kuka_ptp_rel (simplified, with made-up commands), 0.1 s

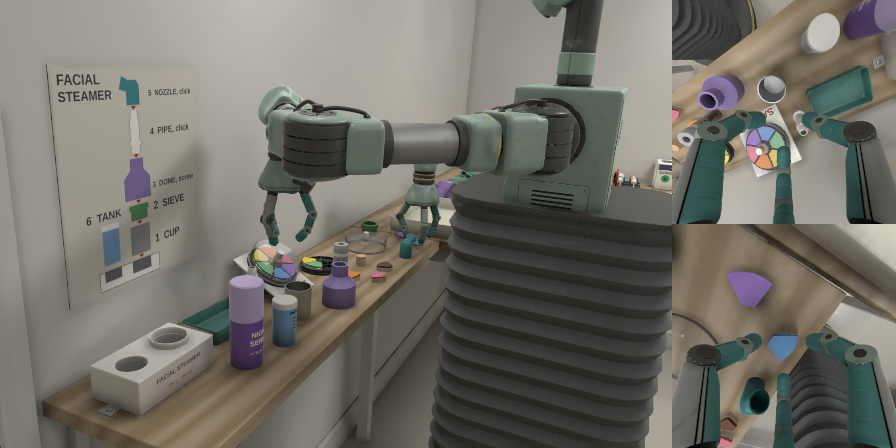R joints 76 62 -95 120 -133 93 33, 398 -303 37, 0 0 -100, -100 1 0, 58, tips 0 -37 147, 32 18 146, -32 18 146. L joints 89 50 -85 105 -128 116 108, 487 269 169, 0 0 -100, -3 100 0, 48, tips 0 32 146, 28 -16 146, -27 -16 146. Torso joints 367. Base. Camera -87 1177 502, 43 -86 -28, -89 -46 4

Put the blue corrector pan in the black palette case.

R: PTP_REL {A1 -0.91, A2 -0.32, A3 -0.08, A4 -0.75, A5 -0.38, A6 -0.86, A7 0.13}
R: GRIP(48.7)
L: GRIP(47.9)
